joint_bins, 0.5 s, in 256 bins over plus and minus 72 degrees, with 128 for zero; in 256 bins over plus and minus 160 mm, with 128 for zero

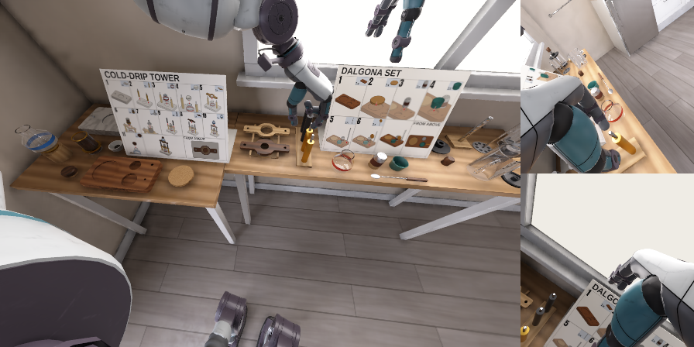R joints 118 38 -61 103 68 -89 40, 781 -78 382, -1 1 -100, 94 34 0, 119, tips 21 -14 152, 30 130 154, 6 130 155. L joints -31 138 57 111 125 -37 -33, 657 46 202, -2 1 -100, -15 99 1, 21, tips 21 -29 153, 22 -87 155, 9 -54 93. Torso joints 373. Base. Camera 221 25 550, 52 19 -83, 35 -94 0

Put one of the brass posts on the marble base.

128 128 128 128 128 128 128 255 128 128 128 128 128 128 128 128 128 121 135 133 121 131 126 120 44 128 128 128 128 128 128 128 128 128 128 128 128 128
